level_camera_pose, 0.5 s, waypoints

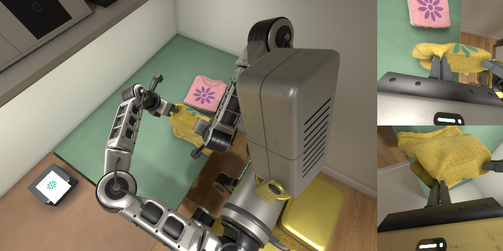R 57 625 366, -6 76 65, -89 -34 31, 4. L -67 625 446, 52 80 30, 72 -23 -65, 4. Base. Camera 1595, -2 86 51, 100 2 0
R514656341494576565411466531004 L483656362552580530572477435004 B500500500

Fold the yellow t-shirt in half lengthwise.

R510666335492578562412466533001 L479666356552581526572475435000
